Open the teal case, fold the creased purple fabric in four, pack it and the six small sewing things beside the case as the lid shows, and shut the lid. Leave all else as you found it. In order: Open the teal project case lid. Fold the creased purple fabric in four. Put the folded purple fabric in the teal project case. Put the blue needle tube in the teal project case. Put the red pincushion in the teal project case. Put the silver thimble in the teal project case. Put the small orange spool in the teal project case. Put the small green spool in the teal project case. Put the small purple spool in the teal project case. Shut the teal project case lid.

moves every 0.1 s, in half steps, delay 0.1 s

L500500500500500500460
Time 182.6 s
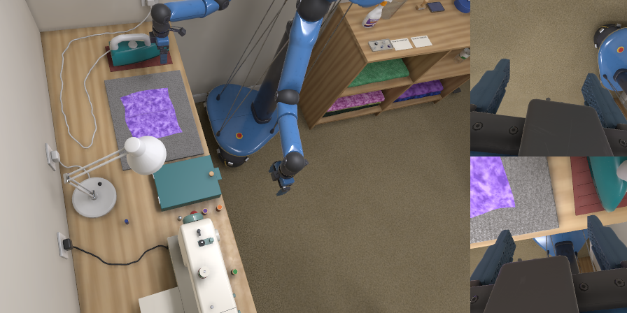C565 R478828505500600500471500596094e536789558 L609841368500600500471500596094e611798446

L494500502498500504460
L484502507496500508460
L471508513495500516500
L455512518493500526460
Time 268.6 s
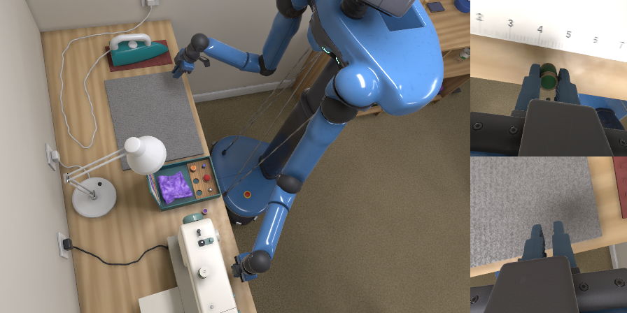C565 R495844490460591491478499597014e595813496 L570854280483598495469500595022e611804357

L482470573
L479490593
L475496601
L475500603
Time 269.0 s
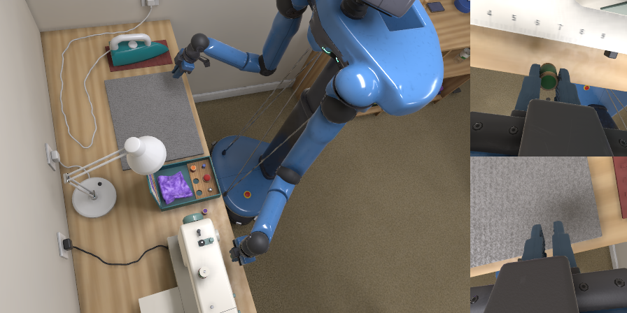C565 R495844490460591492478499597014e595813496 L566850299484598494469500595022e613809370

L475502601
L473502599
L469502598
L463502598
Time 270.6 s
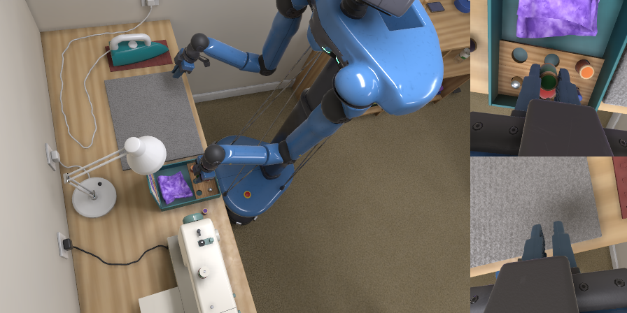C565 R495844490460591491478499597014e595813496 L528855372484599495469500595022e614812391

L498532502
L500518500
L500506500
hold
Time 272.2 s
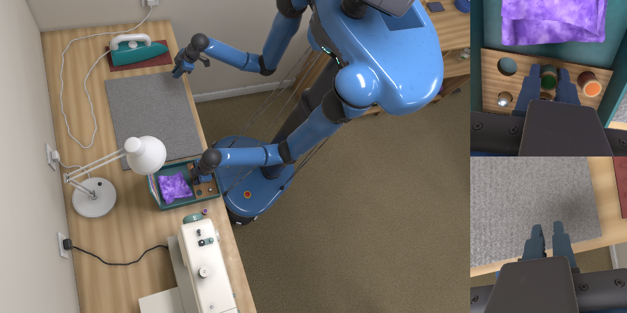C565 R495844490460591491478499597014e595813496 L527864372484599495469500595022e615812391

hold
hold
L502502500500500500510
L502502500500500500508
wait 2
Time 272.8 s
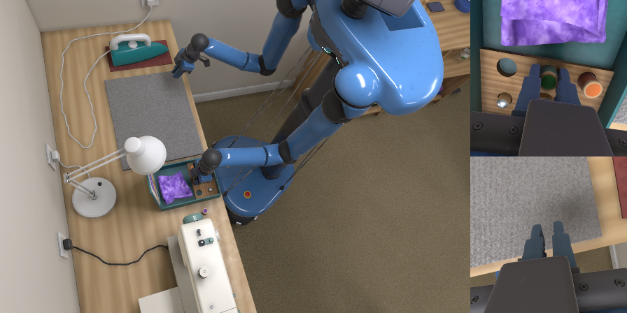C565 R495844490460591491478499597014e595813496 L527865372483598495469500595023e615812391

hold
hold
L500492500
L500482500
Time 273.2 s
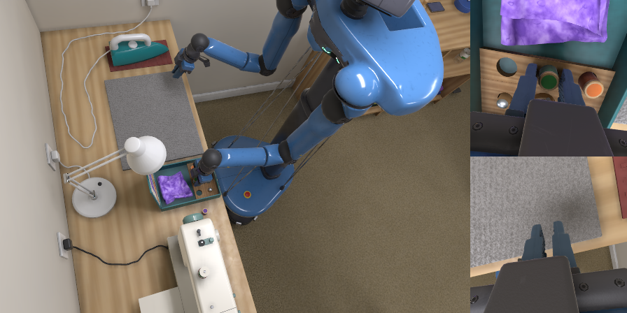C565 R495844490460591491478499597014e595813496 L527864372484598495469500595030e615813391

L502466500
L506452496
L515456473
L525476441
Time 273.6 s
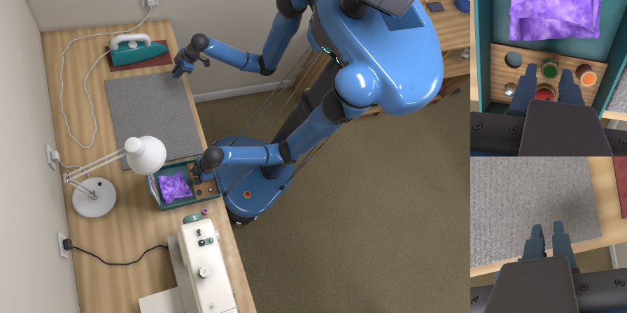C565 R495844490460591491478500597014e595813496 L529856369483598495469500595030e615812391

L532492418
L535500408
L534502410
L530502416
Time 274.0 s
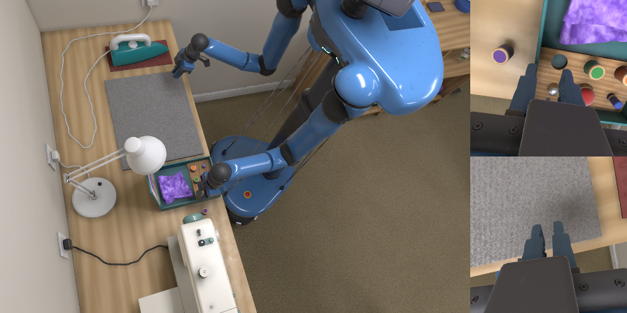C565 R495844490460591491478499597014e595813496 L536855350483598495469499595030e616813389

L525502433
L518502455
L509500474
hold
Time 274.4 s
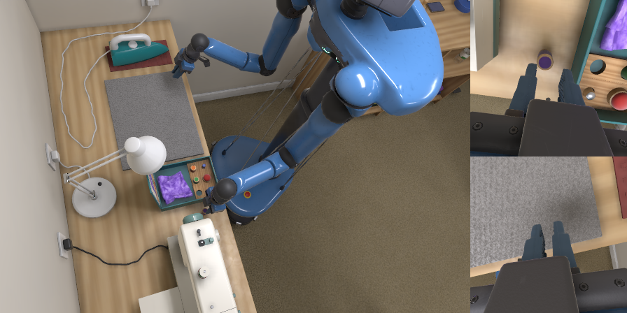C565 R495844490460591491478499597014e595813496 L540855339483598495469499595030e615812386

hold
hold
L498512498498500500510
L494526498
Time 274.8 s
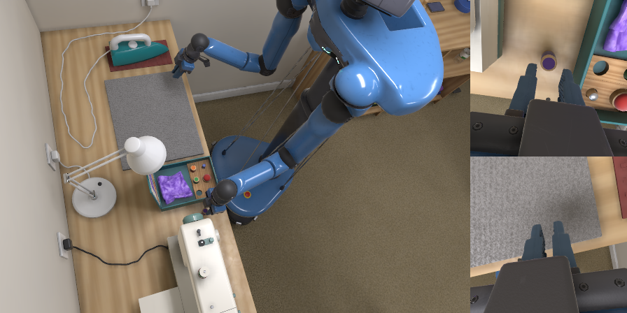C565 R495844490460591491478499597014e595813496 L540856339483598494469500595030e615812386

L494536498
L492538496
L494532498
L496522500
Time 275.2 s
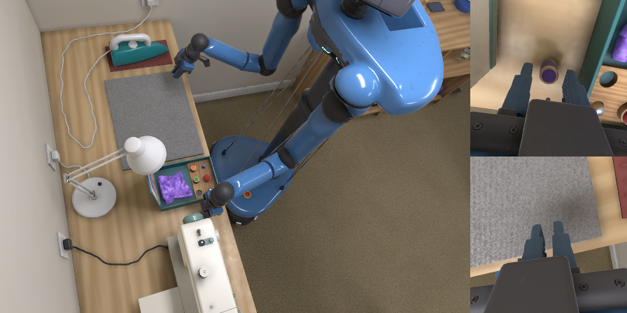C565 R495844490460591491478499597014e595813496 L538864339484598494469500595040e615812386

L500510500
L500502500
hold
hold
L500500500500500500460
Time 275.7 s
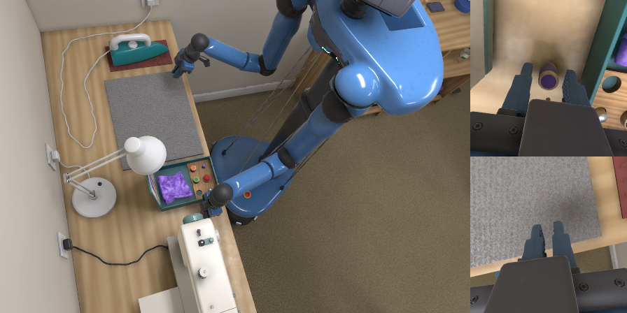C565 R495844490460591491478499597014e595813496 L538866339483598494469500595040e615812386

hold
hold
hold
hold
hold
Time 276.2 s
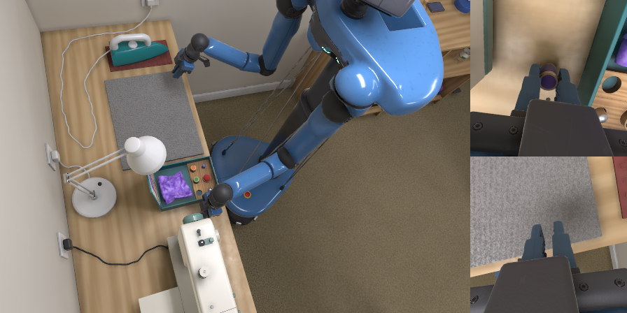C565 R495844490460591491478499597014e595813496 L538866339483598494469500595022e615812386

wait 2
L500484500
L500464500
L500444502
L498434508
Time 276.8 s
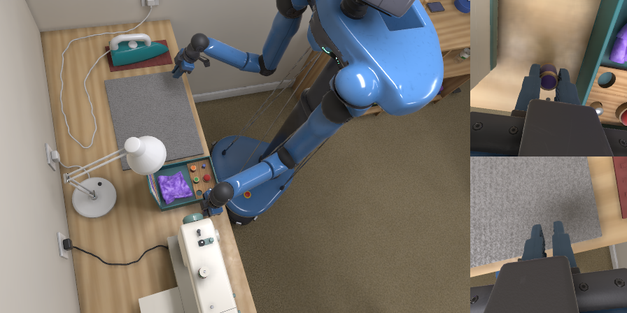C565 R495844490460591491478499597014e595813496 L538859339483598494469501595022e614812386

L490446537
L479468565
L474488581
L474502581
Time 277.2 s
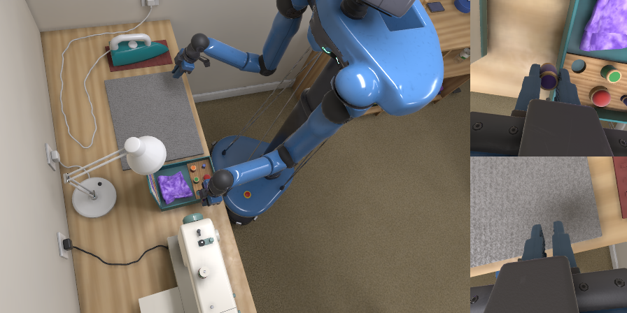C565 R495844490460591492478499597014e595813496 L534851351484598494469501595022e614812388

L481520557
L490536531
L497540510
L500532502
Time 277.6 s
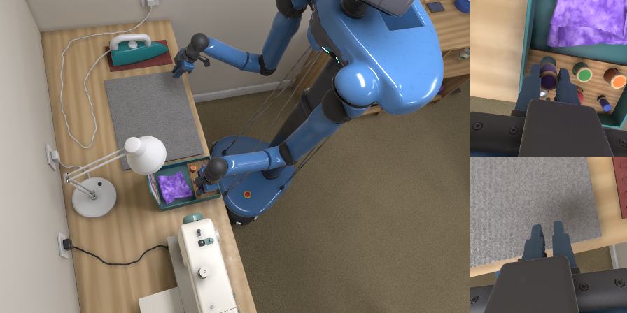C565 R495844490460591491478499597014e595813497 L531857359484598494469501595022e615812390

L502518500
hold
hold
hold
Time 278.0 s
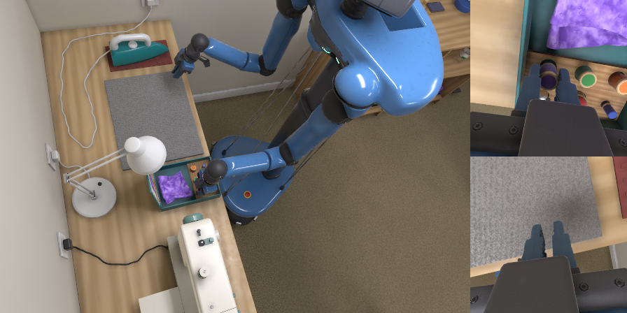C565 R495844490460591491478499597014e595813496 L532859359483598494469500595022e616813390

hold
hold
L498504498
L498508498
L498508500
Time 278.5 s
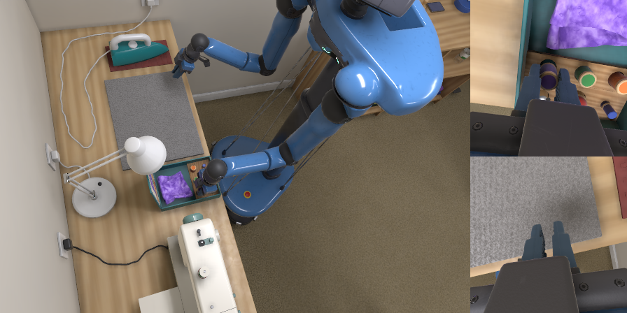C565 R495844490460591491478499597014e595813496 L531860359483598494469500595022e615812390

L500508500
L500510500
L502510500
L502510500
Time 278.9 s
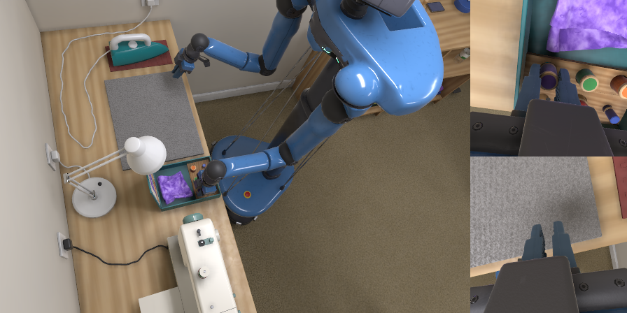C565 R495844490460591491478499597014e595813496 L531862359483598494469500595022e616813390

L500510500
L500510500
L500508500
L500504500
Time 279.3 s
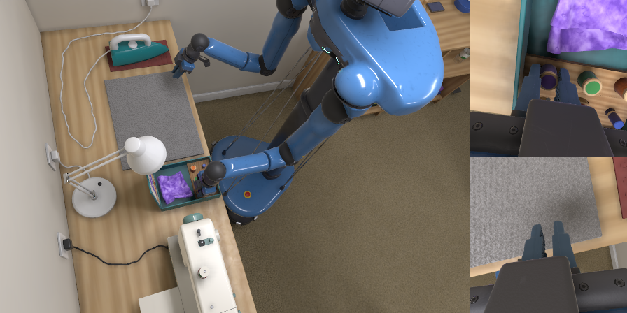C565 R495844490460591491478499597014e595813496 L531865359483598494469500595022e616813390

hold
hold
L500502500500500500510
L500502500500500500509
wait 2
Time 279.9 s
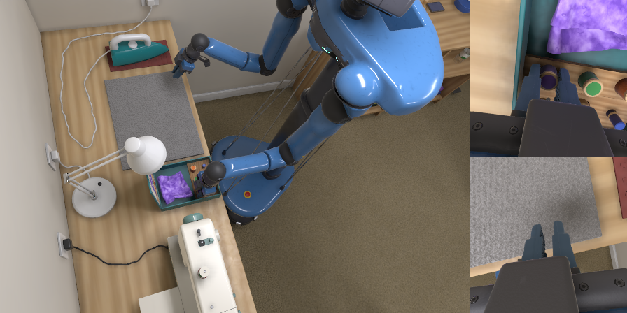C565 R495844490460591491478499597014e595813496 L531865359483598494469501595022e616813390

hold
hold
L500492500
L500478500
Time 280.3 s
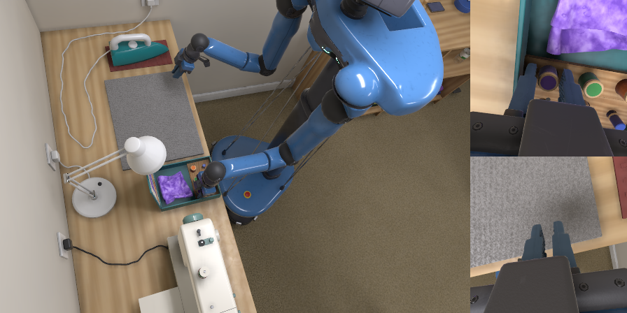C565 R495844490460591491478499597014e595813496 L531864359483598494469500595031e616813390

L500462502
L498446506
L489442511494496508500
L471452513487490519500
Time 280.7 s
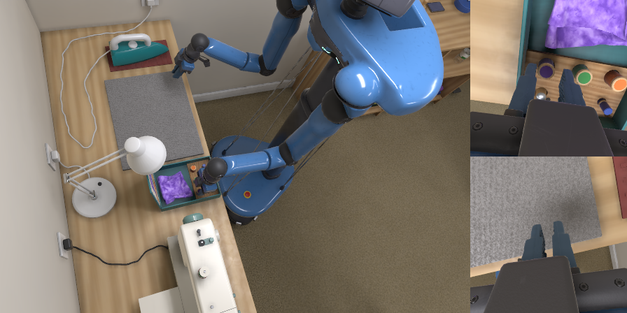C565 R495844490460591491478499597014e595813496 L530854360481598492468501595031e616813390

L459460518483486525500
L451460522483484529500
L451460522481486529500
L451460520481486529500
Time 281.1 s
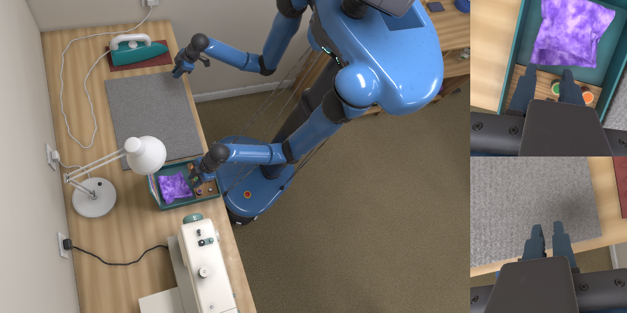C565 R495844490460591491478499597014e595813496 L520845365463590476457506590031e618813392

L451460522482486531500
L451458522482486531500
L451458522481486529500
L451458522483486529500
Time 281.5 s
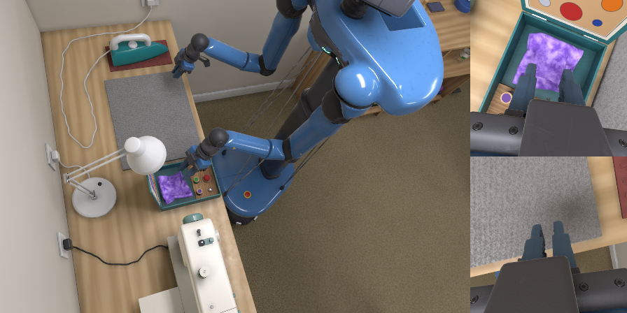C565 R495844490460591492478499597014e595813496 L509836369448575459446508584031e617813394

L453456522483486529500
L453456522481486529500
L453458522481486529500
L453456522481486529500
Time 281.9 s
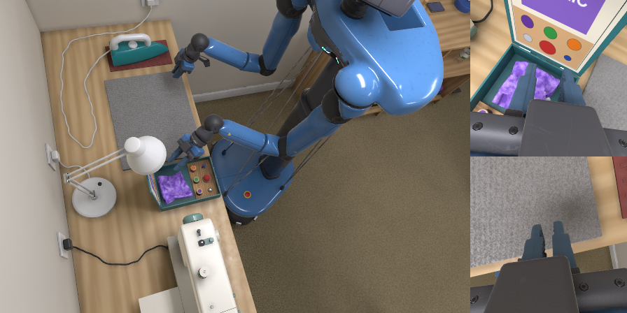C565 R495844490460591491478499597014e595813496 L498826374439556444435506576031e611812396

L457458520481486529500
L459460520483486527500
L467466518487490523500
L479476513491494516500
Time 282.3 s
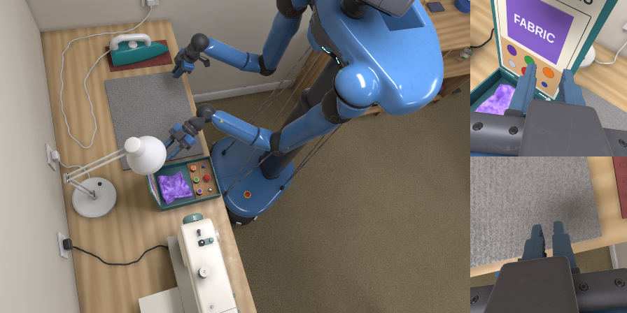C565 R495844490460591491478499597014e595813496 L489818379436536432427501569031e604810400

L488486507494496508500
hold
L500498500
hold
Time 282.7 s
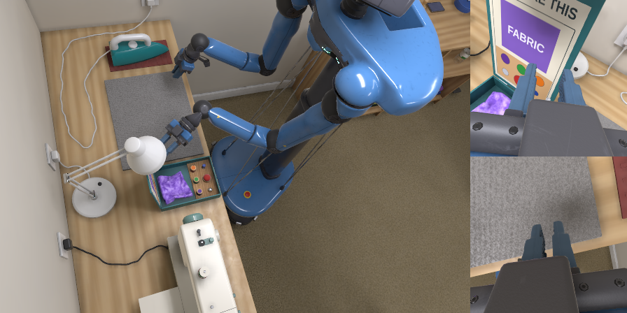C565 R495844490460591491478499597014e595813496 L488816380436532430426500567031e602810401

hold
L500500500500500500540
L500500500500500500540
L500500500500500500540
L500500500500500500540
L502500500500500500540
L502500500500500500540
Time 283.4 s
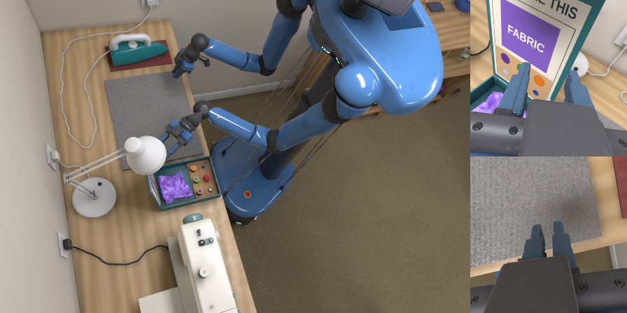C565 R495844490460591491478499597014e595813496 L488816380436532430426500567060e602810401

L500500500500500500527
hold
L500498500
hold
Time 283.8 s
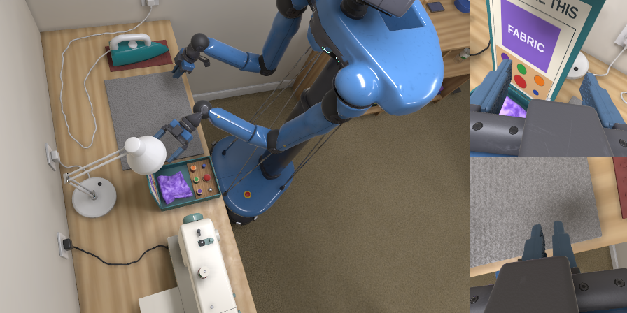C565 R495844490460591491478499597014e595813496 L488816380436532430426500567094e602810401

L494500492
L483502481
L470504467
L460506456
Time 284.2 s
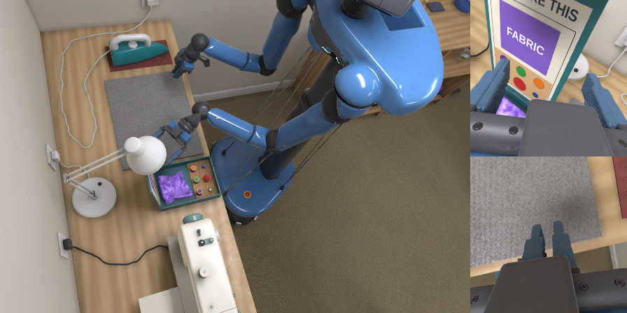C565 R495844490460591491478499597014e595813496 L485816377436531430426500567094e599809400

L466506456
L490506468
L515504485
L536502502500502500500
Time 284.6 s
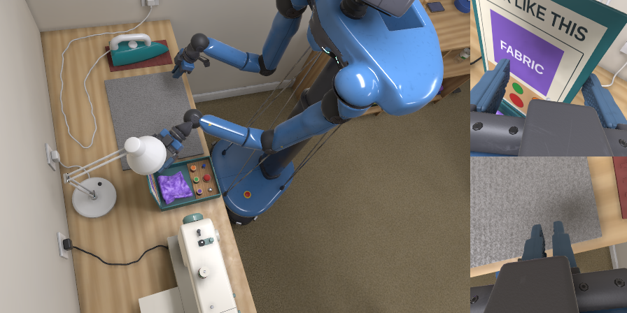C565 R495844490461591491478499597014e595813496 L480818369436532430426500567094e597808398

L549502518500508500500
L554504529500516500500
L558504535500524500500
L566504537500532500500
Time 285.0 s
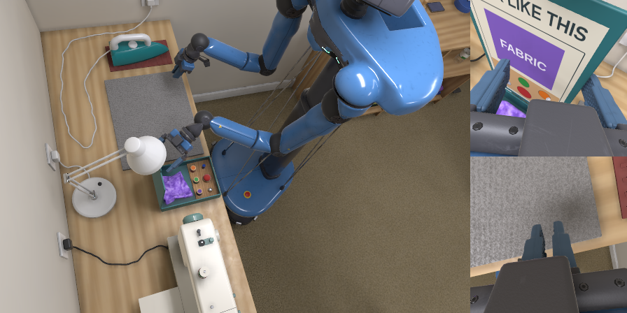C565 R495844490460591491478500597014e595813496 L491818374430532436432500574094e612812397

L574506536498534502500
L580508536498530502500
L584512534500526500500
L586518532500526500500
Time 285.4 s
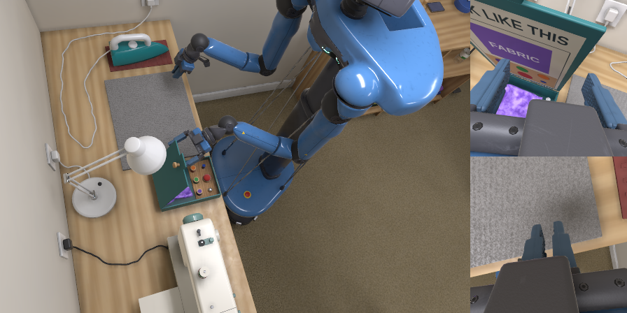C565 R495844490460591491478500597014e595813496 L508820382417531454452500588094e637813392

L584526530500522500500
L581536526500514500500
L579544522500510500500
L575550522500510500500
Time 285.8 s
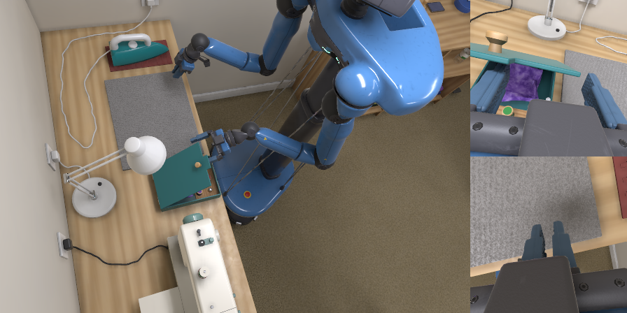C565 R495844490460591491478500597014e595813496 L527827388411532466465500594094e657807384

L567558519500508500500
L557566515
L547572512500502500500
L534574508
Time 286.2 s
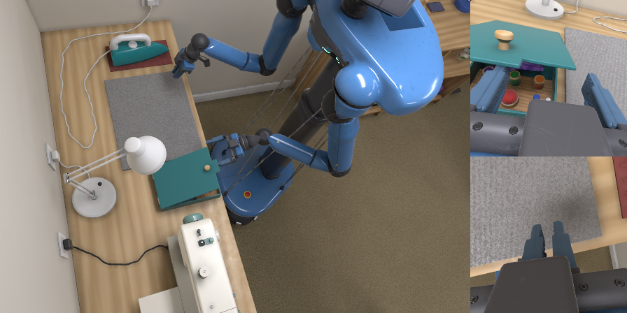C565 R495844490460591491478499597014e595813496 L541840392410532471469500595094e664803375

L524570507
L516562505
L510554503
L508548502
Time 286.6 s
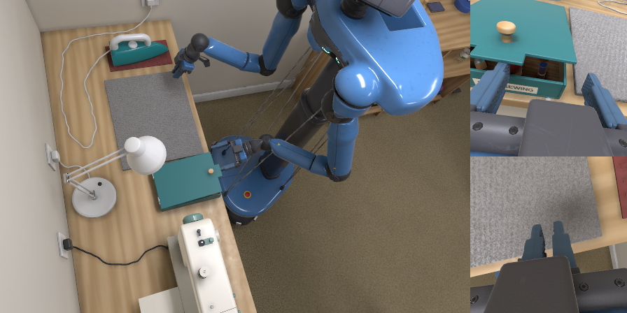C565 R495844490460591491478499597014e595813496 L546855393410531471469500595094e661804373

L506540502
L502526502
L502514500
L502510500
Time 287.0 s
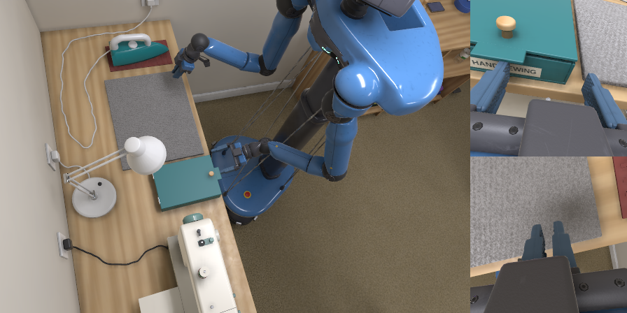C565 R495844490460591491478499597014e595813496 L547863394410531471469500595094e659805374

L512508503502500494500
L528504509503500488500
L534488508507500480500
L528466503509500472500
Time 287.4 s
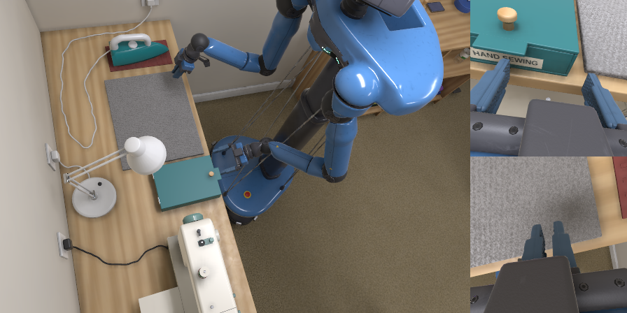C565 R495844490460591491478500597014e595813496 L551864395412538472469500595094e660803369

L522448497510500467500
L518440497510500465500
L516438497510500467500
L514442499510500467500
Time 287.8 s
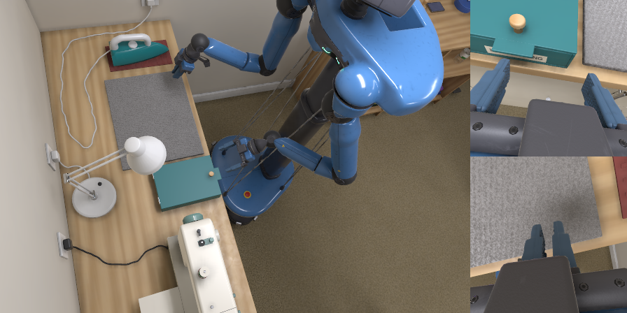C565 R495844490460591491478499597014e595813496 L556852394424560475469500595094e669800371

L512454499509500474500
L508468500505500482500
L504482498502500490500
hold
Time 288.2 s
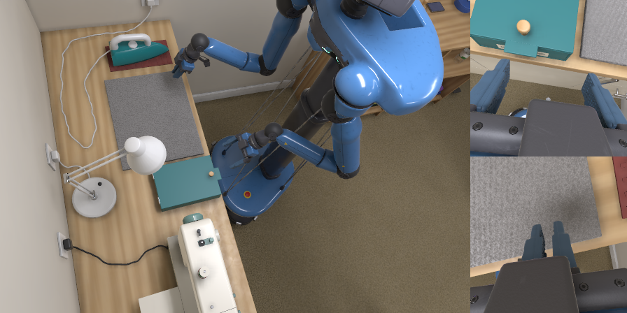C565 R495844490460591491478500597014e595813497 L558843394436574479469500595094e670801377

L500498498500500498500
L500500500
hold
R500500500500500500540
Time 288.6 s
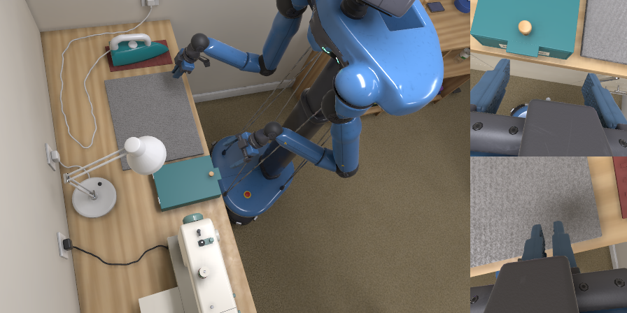C565 R495844490460591491478499597014e595813496 L558842394437575479469500595094e670801377

R500500500500500500540
R500500500500500500540
R500500500500500500540
R500498500500500500540
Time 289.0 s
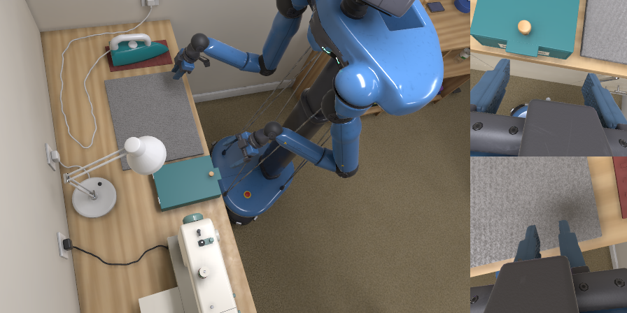C565 R495844490460591491478499597041e595813496 L558843394437575479469500595094e670801377

R500498500500500500540
R500500500500500500540
hold
hold
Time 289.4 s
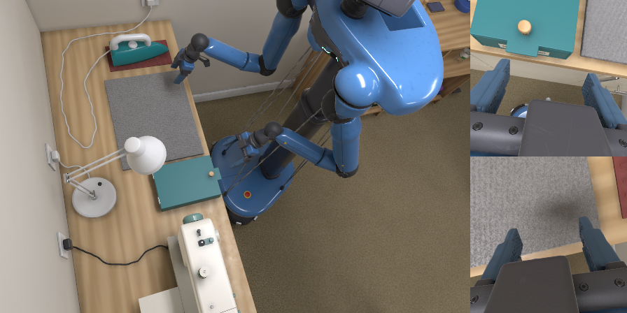C565 R495844490460591491478499597088e595813496 L558843394437575479469500595094e670801377

hold
hold
hold
hold
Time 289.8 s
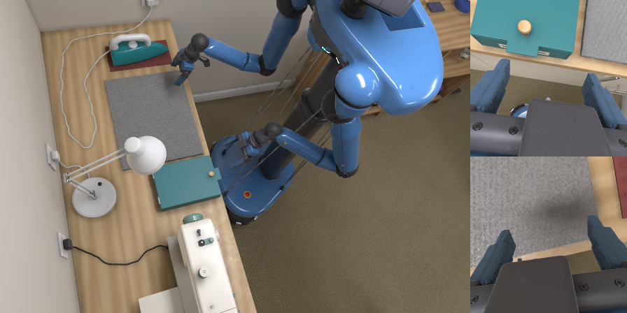C565 R495844490460591491478499597094e595813496 L558843394437575479469500595094e670801377

hold
hold
hold
hold
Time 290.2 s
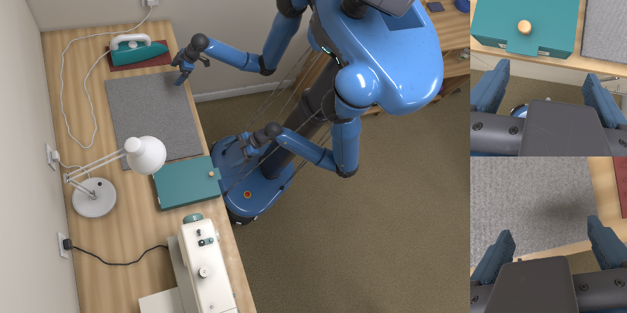C565 R495844490460591491478499597094e595813496 L558843394437575479469500595094e670801377

done
